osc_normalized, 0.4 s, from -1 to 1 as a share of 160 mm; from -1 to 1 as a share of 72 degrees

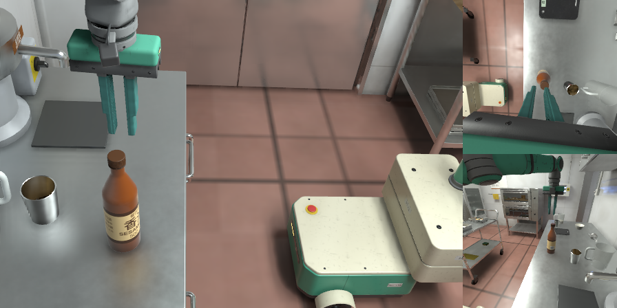R 665 479 330, -1 0 -100, 99 -10 -1, 21. Camera 572 1149 911, -10 -72 -69, -99 6 8

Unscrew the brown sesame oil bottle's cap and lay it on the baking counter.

[0.055, 0.007, -0.092, 0.000, 0.006, -0.047, 0.67]
